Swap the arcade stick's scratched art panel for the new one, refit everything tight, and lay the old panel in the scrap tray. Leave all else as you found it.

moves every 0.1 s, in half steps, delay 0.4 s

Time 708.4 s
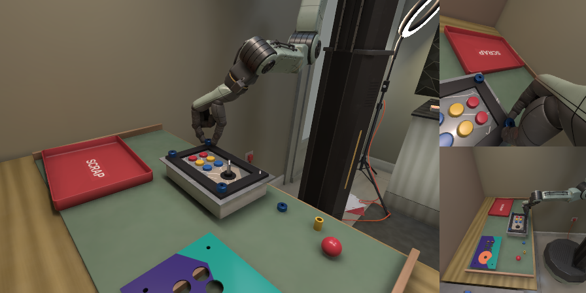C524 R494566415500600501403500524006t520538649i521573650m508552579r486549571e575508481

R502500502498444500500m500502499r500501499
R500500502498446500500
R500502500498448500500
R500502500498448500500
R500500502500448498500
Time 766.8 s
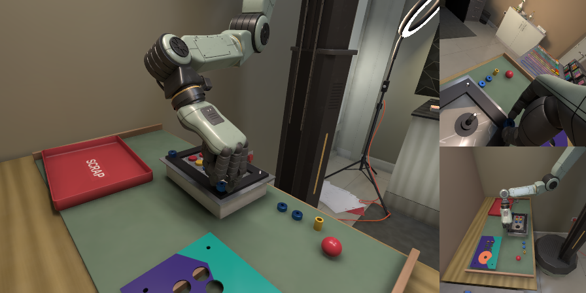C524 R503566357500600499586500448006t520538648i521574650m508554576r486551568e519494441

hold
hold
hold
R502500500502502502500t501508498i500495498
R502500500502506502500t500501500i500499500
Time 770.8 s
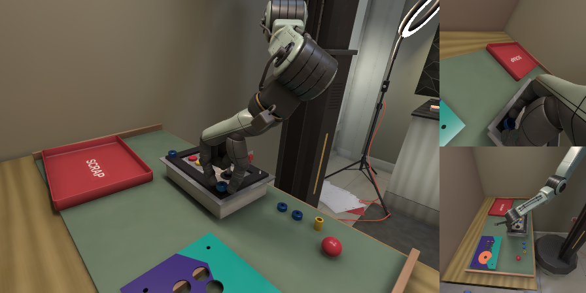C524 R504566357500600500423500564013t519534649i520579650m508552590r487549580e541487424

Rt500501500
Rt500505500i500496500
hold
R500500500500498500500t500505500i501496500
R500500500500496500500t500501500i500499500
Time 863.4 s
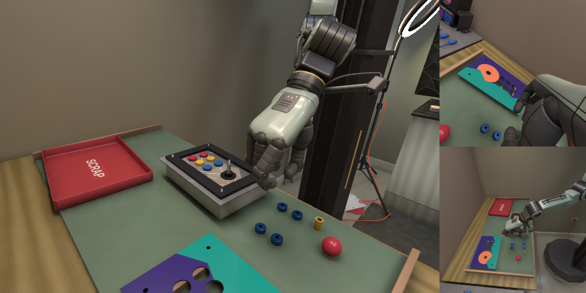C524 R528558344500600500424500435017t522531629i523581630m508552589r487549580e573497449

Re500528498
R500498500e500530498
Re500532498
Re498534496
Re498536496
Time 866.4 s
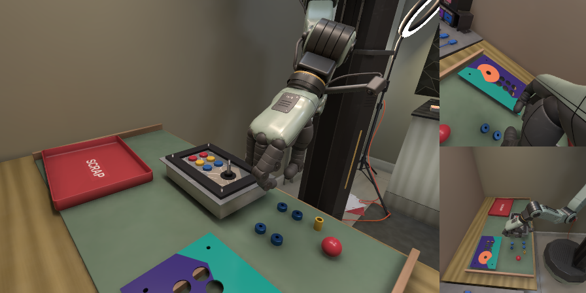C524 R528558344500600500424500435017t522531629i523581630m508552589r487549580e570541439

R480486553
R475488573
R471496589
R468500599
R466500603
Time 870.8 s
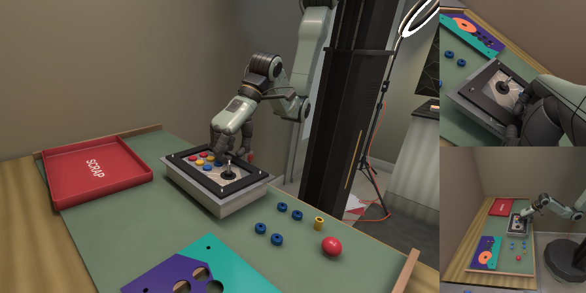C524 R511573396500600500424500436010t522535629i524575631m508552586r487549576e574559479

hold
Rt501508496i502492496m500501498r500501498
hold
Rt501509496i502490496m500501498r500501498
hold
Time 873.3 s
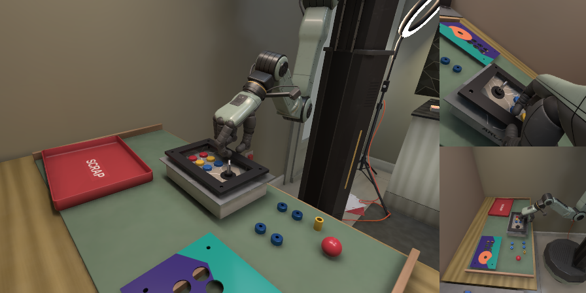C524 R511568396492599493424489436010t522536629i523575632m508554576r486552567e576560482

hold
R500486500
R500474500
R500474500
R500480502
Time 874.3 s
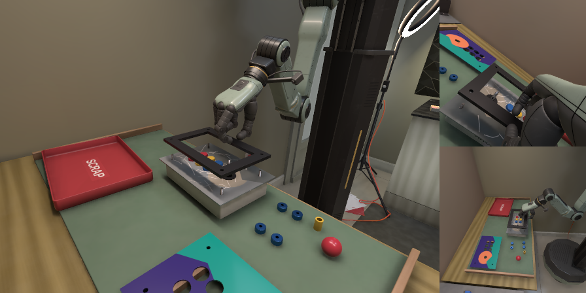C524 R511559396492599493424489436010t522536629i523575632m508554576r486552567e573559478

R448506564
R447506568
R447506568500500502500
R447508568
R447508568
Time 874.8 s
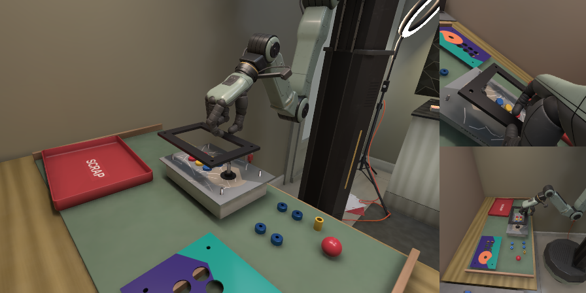C524 R501559408492599493424489436010t522536629i523575632m508554576r486552567e572560482

R447508568t502510497i503487492
R447508568
R447508568
R446510566
R448518564
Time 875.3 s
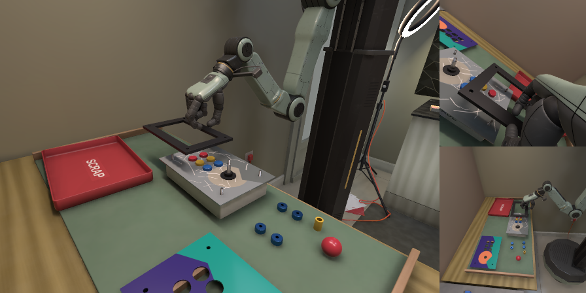C524 R487561425492599493424489436010t522536629i523575632m508554576r486552567e569560488

R452526560
R464536547
R473544535
R483548523
R490546510
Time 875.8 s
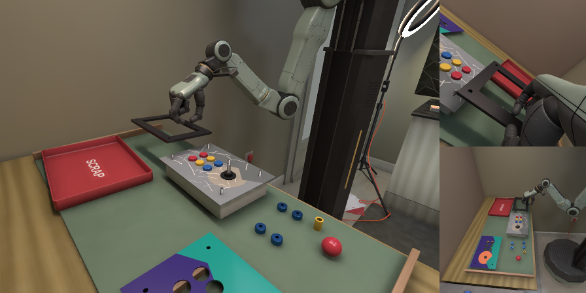C524 R472566443492599493424489436010t522535629i524574631m508554576r486552567e565560492

R496542504
R500538502500500500500
R500530500504500496500
R498522498508500494500
R498518498508500492500
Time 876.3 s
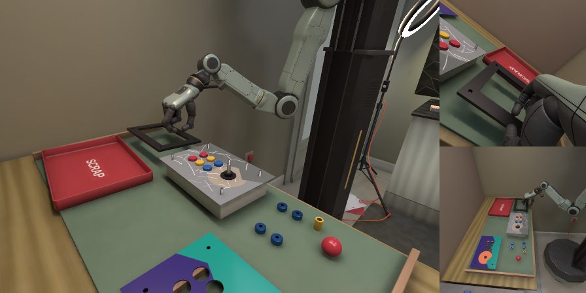C524 R466579451492599493424489436010t523535629i524574631m508554576r486552567e567560495

R500516498506500492500
R500510498504500496500
R500506500502500498500
R500504500502500498500
hold
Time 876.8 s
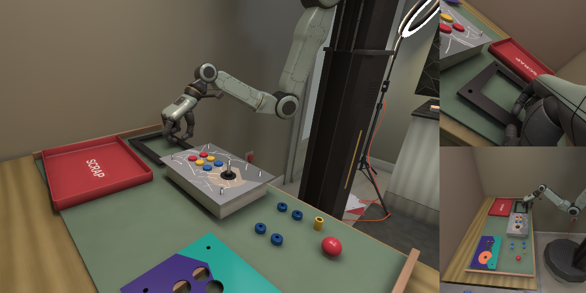C524 R466586451498600498424497436010t523535629i524574631m508554576r486552567e565560494

hold
Rt500506498i500494497
Rt500501500i500499500
Rt500499500i500501500
hold
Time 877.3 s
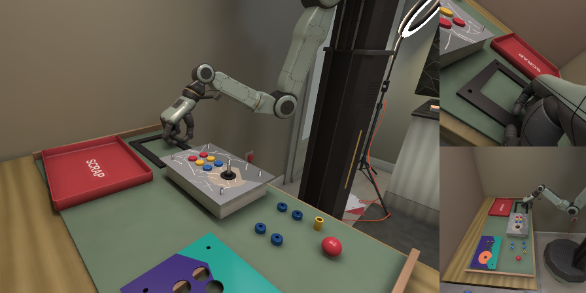C524 R466587450500600500424500436010t523535630i524574631m508554576r486552567e564559493

Rt500498500i500502500
Rt500498500i500502500
Rt500494500i499506500m500500501r500500501
Rt500492501i499509500m500499506r500498506
Rt500492501i499510500m500500507r500497508
Rt500496499i499507500m500500507r500497508
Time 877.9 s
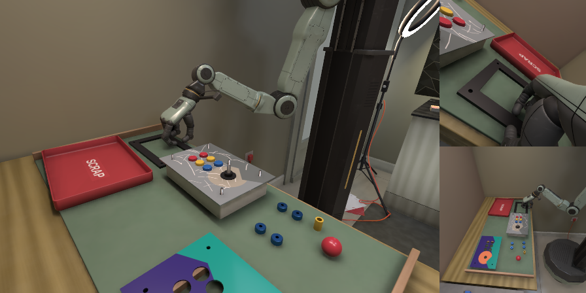C524 R466587450500600500424500436013t522533630i524576631m508554576r486552567e564560493

Rm500500507r500499506
Rt500501499m500499506r500500504
Rm500499505r500500503
R500498500
R500486500
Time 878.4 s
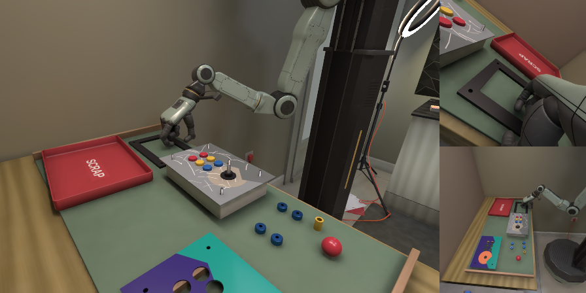C524 R466587450500600500424500436026t522525629i523587631m508553585r487548576e564560493

R500468500
R502446498
R504422496
R507408486
R513402471
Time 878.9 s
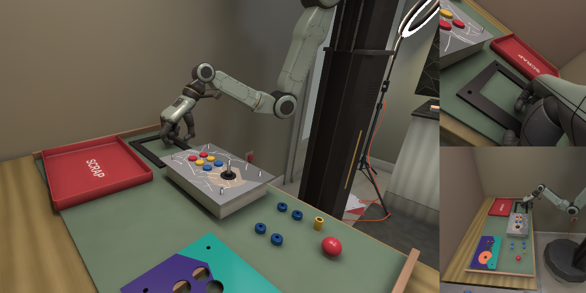C524 R466582450500600500424500436025t522526629i523587631m508552589r487548579e563559493

R522412455
R534436437
R545464420
R551484406
R554496400
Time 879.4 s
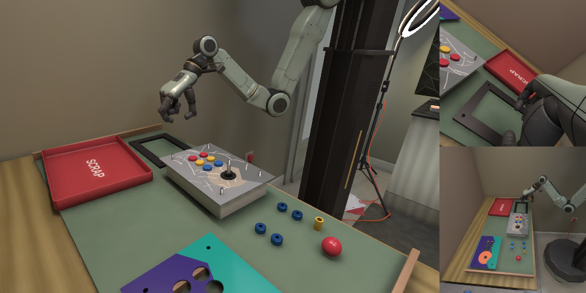C524 R469560444499600500423499436025t522526629i523587631m508552590r487548579e554556488

R554500400
R554500400
R556500400
R556500400
R554500398
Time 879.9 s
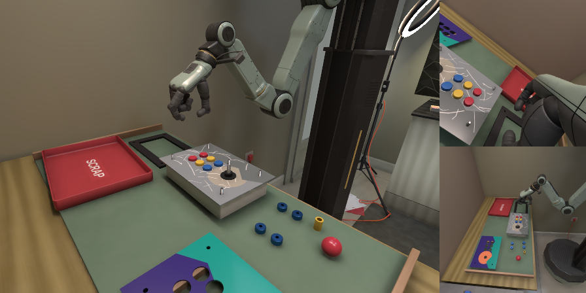C524 R485555416500600501423500436025t522526629i523587631m508552590r487548579e556555478

R554502400
R554506402
R547514416
R532520443
R517524469
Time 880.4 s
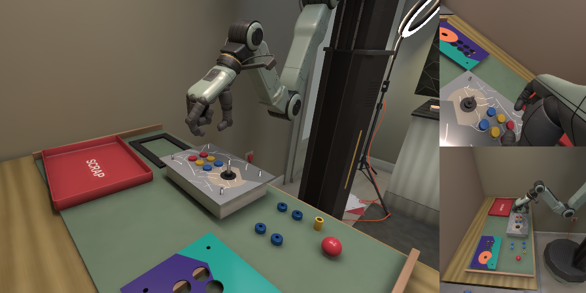C524 R501555388500600501423500436025t522526629i523587631m508552590r487548579e561553465

R506524488
R502526498
R500526500
R500520500
hold
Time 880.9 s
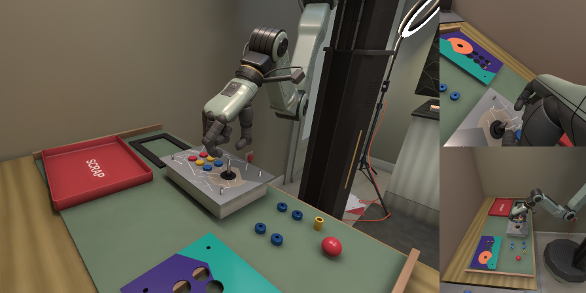C524 R507561376500600501424500436025t522526629i523587631m508552590r487548579e564552460

hold
hold
R500516502
R500530500
R500534500
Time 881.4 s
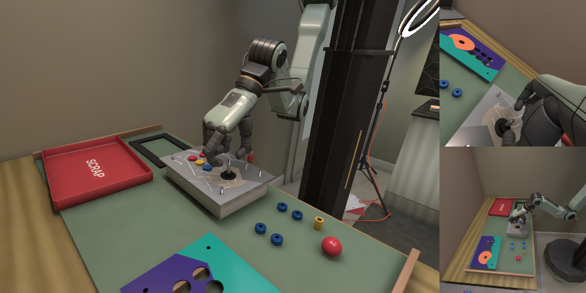C524 R507565376500600500424500436025t522526629i523587631m508552590r487548579e565553462

R500530500
R500522500
R500516500
R500510500
R500506500
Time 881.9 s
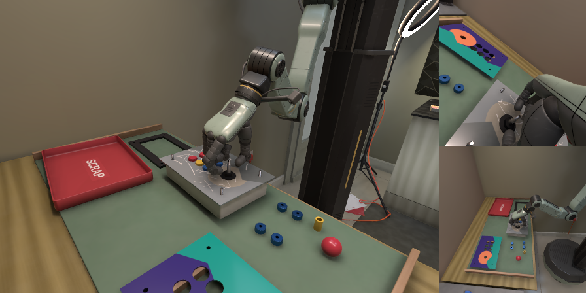C524 R507572376500600500424500435025t522526629i523587631m508552590r487548579e567554464

R500504500
hold
hold
Rt500504499i500496500
Rt500505499i500495500
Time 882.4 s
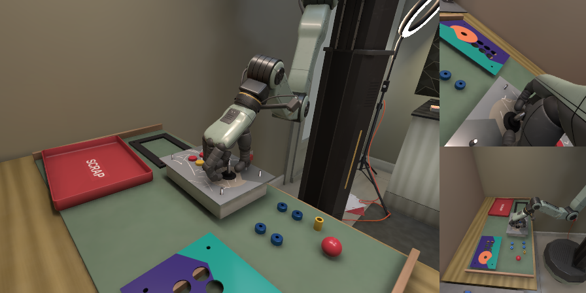C524 R507574376500600500424500436025t522526629i523587630m508552590r487548579e568555465

hold
Rt500503500i501495500
Ri501496500
Ri501496500
Rt500499500i500499500
Rt500502499i500498499m500500497r500501498
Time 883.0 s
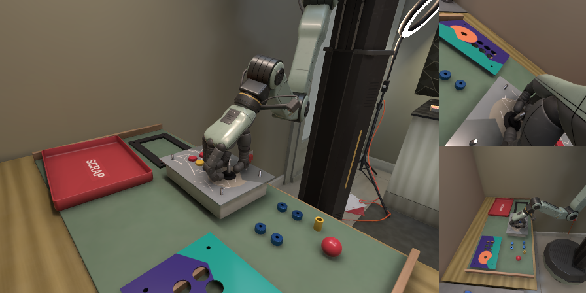C524 R507574376500600500424500436018t522530628i523582630m508552590r487548579e568555466

Rt501504498i500496498m500499496r500500496
hold
Rt501506498i501494499m500500496r500500497
Rm500500496r500500497
Rt500505498m500500496r500500497
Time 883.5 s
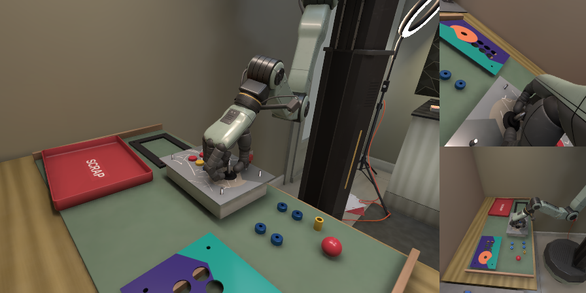C524 R507574376500600500424500436017t522530629i523581630m508552586r487549577e568555465

Rm500500496r500501497
Rm500500496r500501497
R500492500
R500474500m500501497r500501497
R500452500
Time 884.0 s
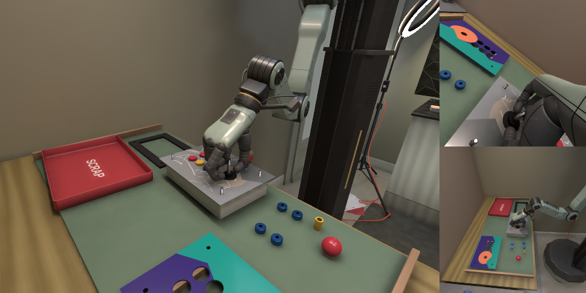C524 R507574376500600500424500436017t523531629i523581630m508552581r487549572e568555466

R500432500t500503499i501495498r500501498
R504434494t500501499i500496498m500501500
R509450484t500502499m500501501r500500501
R523466461
R538476435m500500502r500500502
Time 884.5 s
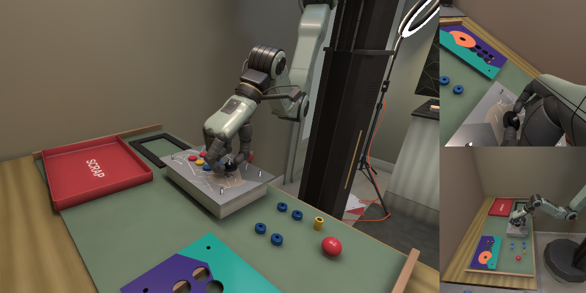C524 R507564376500600500424500436017t523531629i523581631m508553577r486550569e565553462

R549484414m500500502r500500502
R555492408
R557498406
R555500406t500503499i501495498m500500499r500500499
R551508410t500504499i501494498m500500498r500501498
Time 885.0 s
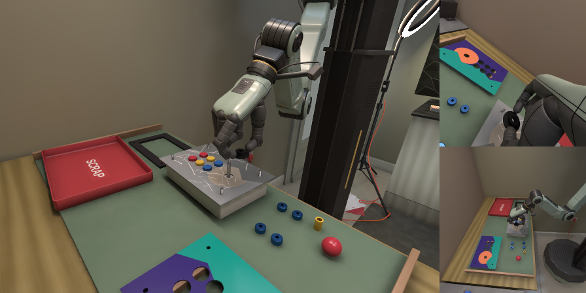C524 R517555360500600500424500436018t523531629i523581631m508553579r486551571e565547450

R547526420t500504498m500500497r500501497
R540550436t500505498i501493498
R528574451
R519588467m500501499r500500499
R511590482
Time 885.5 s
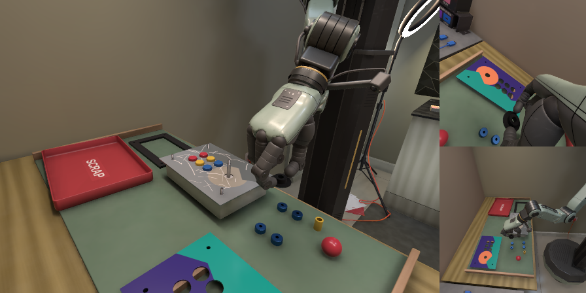C524 R530558338500600501424501436018t523531629i523581631m508554578r486551569e571538435

R504582494
R500570500
R498554502
R498536502
R498522502t500504498i501494497
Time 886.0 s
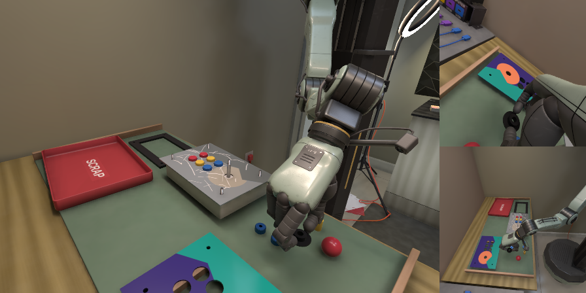C524 R536581329500600501424501435018t523531629i523581631m508554576r486551568e574538434

Rt500502499i501496498
Rm500499502r500500502
Ri501497499r500499502
Rm500499503r500499503
Rt500501499i500498499m500500501r500499500
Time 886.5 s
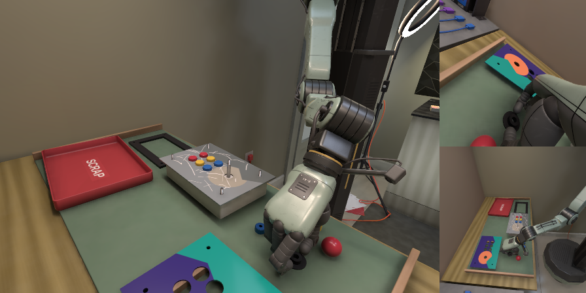C524 R536588329500600500424500435018t523530629i523581631m508554576r486551568e574539436

R500502500500496500500t500499500i499500500m500501498r500501498
R500502500500492500500i500501500
R500498500500490500500
R500492500500490500500t500498500i500502500
R500486500500492500500i499502500m500500501r500500501
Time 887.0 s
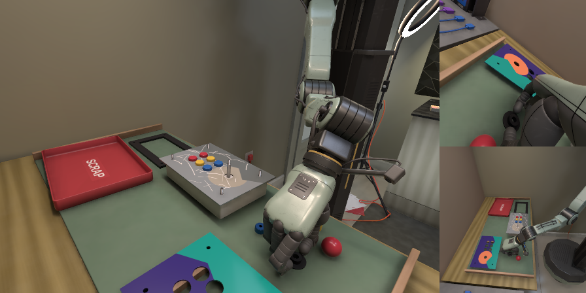C524 R535588329500600500424500435018t523530629i523581630m508554578r486551569e574540436

R500476500t500495500i499506500m500499506r500498505
R500468500i499506500m500500507r500497508
R500464500m500500507r500497508
R500466500500502498500m500500506r500499506
R500474500500504498500m500499505r500500504
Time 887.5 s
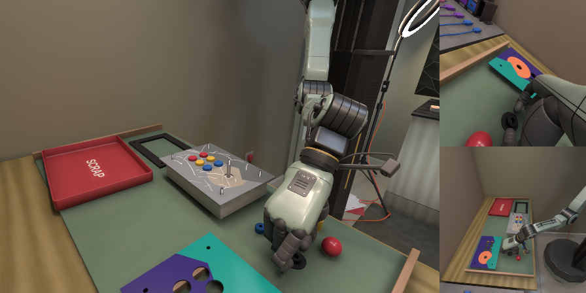C524 R535585329499600500429500429023t522527629i523584630m508554578r487551569e573540437

R500484500500506500500m500499505
R502492500r500500502
hold
hold
hold
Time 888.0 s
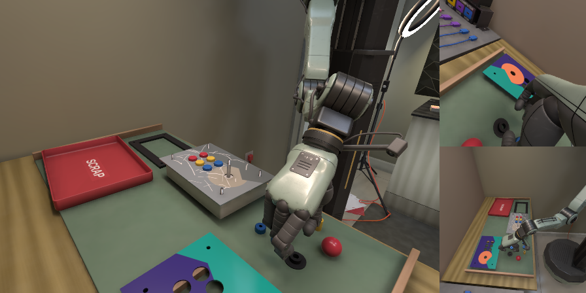C524 R535577329500600500427500432027t522524629i522588630m508553589r487549579e573539435

Rt500500501i500501503
Rt500494509i498508511
Rt501481518i497522518
Rt500470517i498529515
Rt498470509i500523507
hold
Rt497492500i500506499
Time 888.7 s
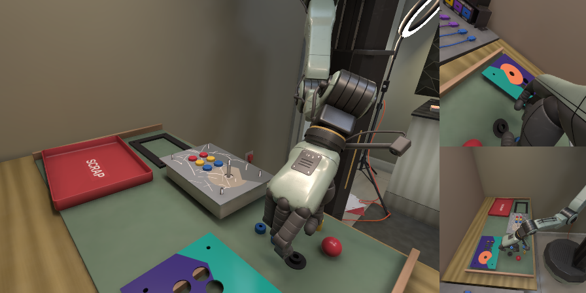C524 R536577329500600500427500432047t523513643i519604646m508553590r487548580e573539435

Rt498497499i500504499
Rt499498500
hold
hold
hold
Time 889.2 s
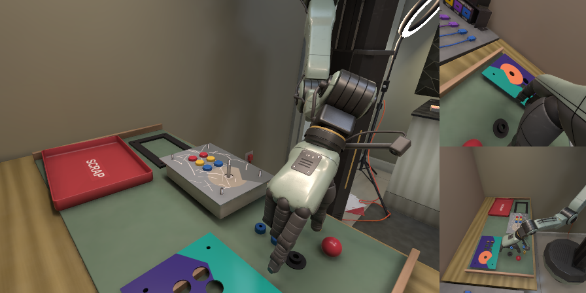C524 R536577329500600500427500432082t519488647i519624649m508553590r487548580e573539435

R500486500502502502500t500509502i500491502
R498472500506504506500t500512502i500488502
R496458504510504508500t500514501i500486501
R494450510514506511500t500511500i500488500
R487446519517508515500t500509500i500490500
R481450529521510517500t500509500i500490500
R472466541525512517500t500510500i500489500
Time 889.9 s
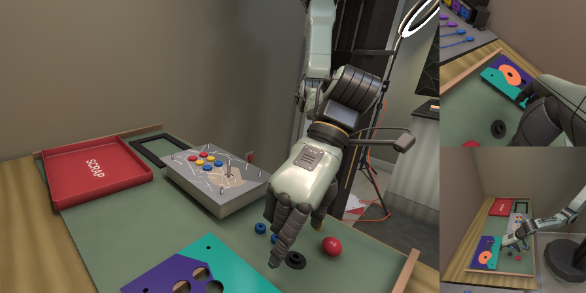C524 R535573329497600503426500433069t520496649i520615650m508553590r487548580e574536432

R462480551527512519500t500509500i500489500
R454498560531512521500t500509500i500495500
R454512562531512521500t500509500i500496500
R464524549525510517500t500500499i500497500
R475530533518508511500t500503499i500491499m500500497r500500498
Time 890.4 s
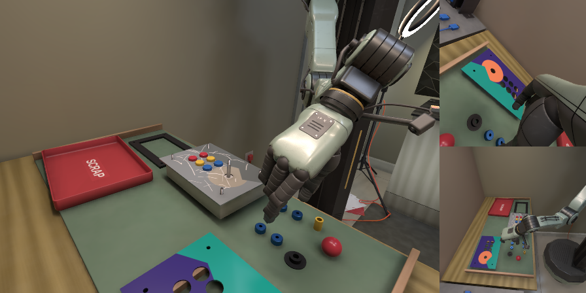C524 R528561340482595524419500441043t520513649i520596650m508553590r487548580e575532428

R485532521514506507500t500500499i500498500m500499500r501500500
R492532510510504506500t500501500i500499500m500500501r500500501
R498534504508504506500t500502500i500503500r500500501
R500534500506502504500
R500528500502500502500
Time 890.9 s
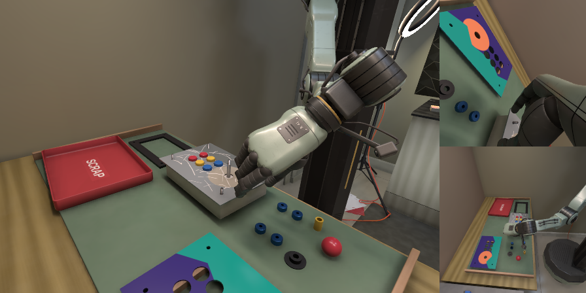C524 R519566352473585545414500448032t519519648i520588650m508553588r487548579e574532428

R500520500
R500510500
hold
hold
R498506502
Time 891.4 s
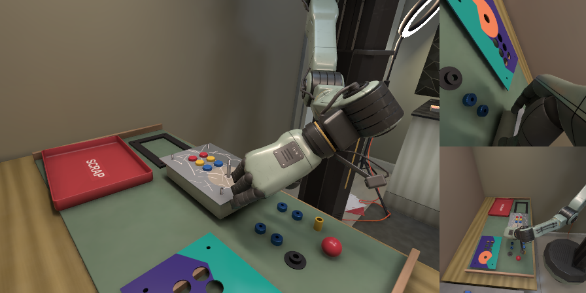C524 R518574353471582550414500450032t519521648i520591650m508553590r487548580e575532427

R496514506
R492514510
R490508512
R490502510
R494494506
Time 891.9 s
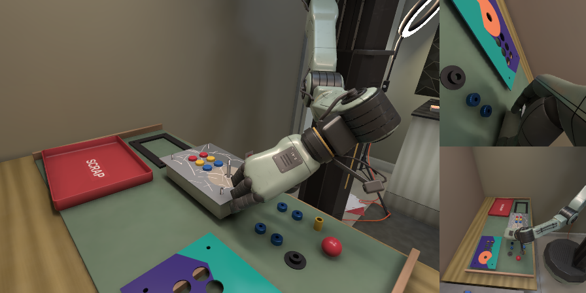C524 R518577354471582550414500450032t520521648i520591650m508553590r487548580e575532428

R498488504
R498484502
R500480500
R500478500
R500478500
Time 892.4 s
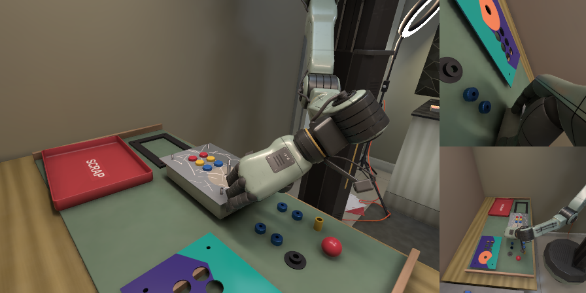C524 R516576356471582549414500450032t520521648i520591650m508553590r487548580e574534430

R498480500i499500500
R496486498
R494492496
R494496496
R496502496i499501501
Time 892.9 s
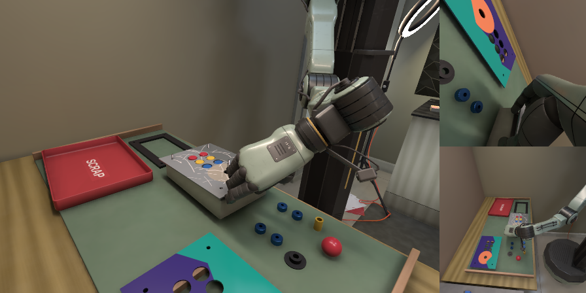C524 R516571356471582549414500449032t520521648i520591650m508553590r487548580e574534429

R498506498
R498510500
R500512498i500501500
R504510496
R512502490i501499499
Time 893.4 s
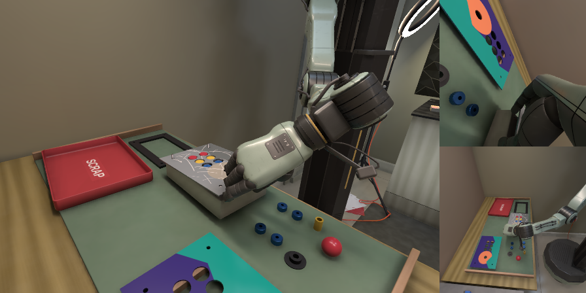C524 R515570354471582550414500450032t520521648i519591650m508553590r487548580e573532428

R513496485
R510496490
hold
hold
hold
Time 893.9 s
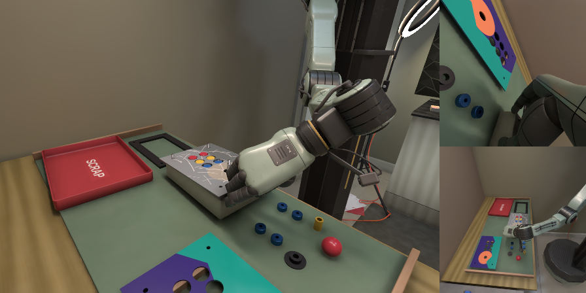C524 R517572352471582550414500450032t520521648i520590650m508553590r487548580e574531426

R502490498
R502478496
R500458498498500498500
R496444506494500496500
R487444525488500494500
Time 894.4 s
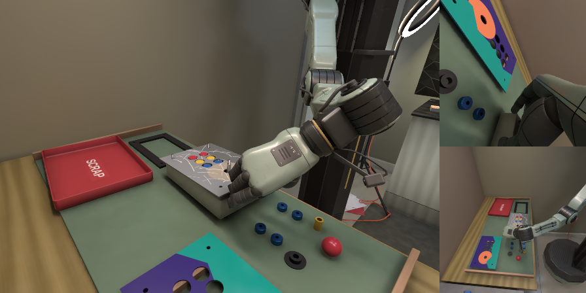C524 R517570352471582549414500450032t520521648i520590650m508553590r487548580e574530426

R480452543486498491500
R470466555482498489500
R462480565477500487500
R461490570477500485500
R457494578473498483500
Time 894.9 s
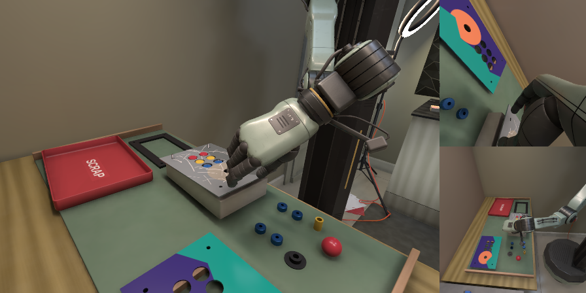C524 R515558356475587542414500449032t520521648i520590650m508553590r487548580e572534430

R449496590467498479500
R447498594465498477500
R451500588467498477500
R453500584469498479500
R455500580469498479500
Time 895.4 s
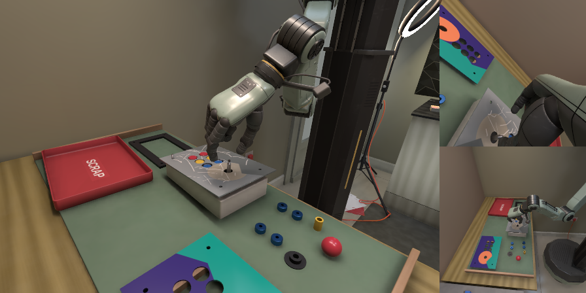C524 R502555378491599513415500447032t520521648i520590650m508553590r487548580e564547450

R457502578469498481500
R457502578469498481500
R457510578471498479500
R457520578471498481500
R461530572473498481500
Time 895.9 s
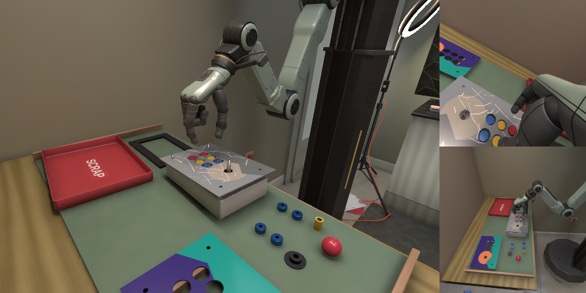C524 R490555400511598483417500445032t520521648i520590650m508553590r487548580e558554471

R470546557475498483500
R477560539479498487500
R489566520484498489500
R494558508488500492500
R498544502
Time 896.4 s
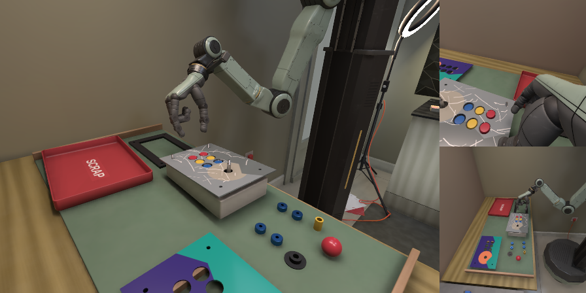C524 R481561416527588461418500443032t520521648i520590650m508553590r487548580e557557487

R500528500
R502514500
hold
hold
R502506498
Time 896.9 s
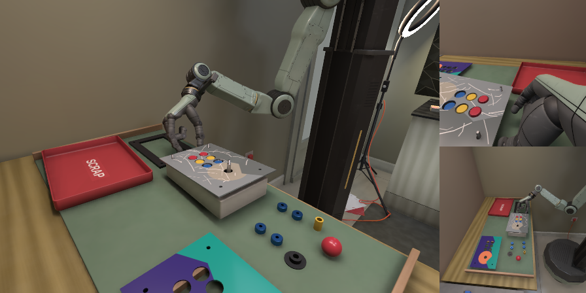C524 R479575419533582453418500442032t520521648i520590650m508553590r487548580e561558491

R504512494
R508512490
R510508488
R510502490
R506494494
